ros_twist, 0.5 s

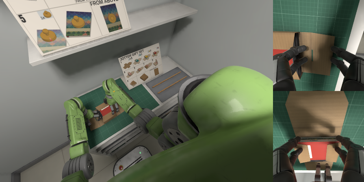R 509 -71 891, -1 18 -98, -100 -6 0, 96, tips 18 -56 146, 18 56 147, -18 56 147, -18 -56 146. L 483 95 877, -8 -6 -99, -6 100 -6, 62, tips 18 39 140, 18 -39 140, -18 -39 140, -18 43 141. Base. Camera 92 -38 1649, 47 -31 -82, -55 -84 0

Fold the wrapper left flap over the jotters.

right_twist: {linear: {x: 0.000, y: 0.000, z: 0.000}, angular: {x: 0.00, y: 0.00, z: 0.00}}
right_gripper: {position: 0.096}
right_thumb: {thumb_x: 0.000, thumb_y: 0.000, thumb_z: 0.000}
right_index: {index_x: 0.000, index_y: 0.000, index_z: 0.000}
right_middle: {middle_x: 0.000, middle_y: 0.000, middle_z: 0.000}
right_ring: {ring_x: 0.000, ring_y: 0.000, ring_z: 0.000}
left_twist: {linear: {x: 0.001, y: -0.020, z: 0.027}, angular: {x: 0.31, y: 0.03, z: 0.01}}
left_gripper: {position: 0.062}
left_thumb: {thumb_x: 0.000, thumb_y: 0.000, thumb_z: 0.000}
left_index: {index_x: 0.000, index_y: 0.000, index_z: 0.000}
left_middle: {middle_x: 0.000, middle_y: 0.000, middle_z: 0.000}
left_ring: {ring_x: 0.000, ring_y: -0.004, ring_z: -0.003}
cmd_vel: {linear: {x: 0.000, y: 0.000}, angular: {z: 0.000}}
